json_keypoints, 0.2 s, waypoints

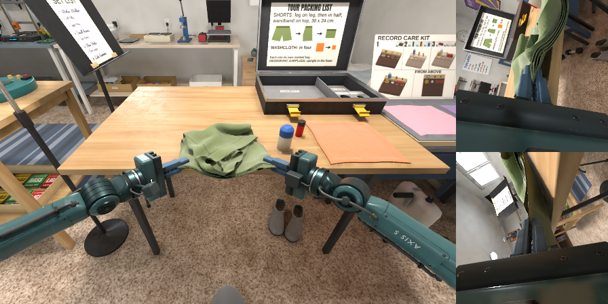R 536 -112 824, 68 71 -15, -23 1 -97, 4. L 532 122 823, 69 -71 -15, -22 -1 -97, 4. Base. Head 0 38. Camera 116 0 1187, 79 0 -62, 0 -100 0
{"right": {"points": [454.3, -198.2, 842.2, 539.0, -112.6, 835.6, 533.5, -112.3, 812.4]}, "left": {"points": [449.5, 207.1, 840.8, 529.6, 122.1, 810.9, 535.0, 122.3, 834.2]}, "base": [0.0, 0.0, 0.000], "head": [0.000, 0.663]}

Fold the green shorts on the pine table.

{"right": {"points": [460.9, -199.4, 877.9, 544.1, -114.5, 858.4, 537.0, -114.2, 839.7]}, "left": {"points": [456.7, 207.9, 875.4, 532.2, 122.2, 837.2, 539.2, 122.3, 855.9]}, "base": [0.2, -0.1, 0.000], "head": [0.002, 0.662]}
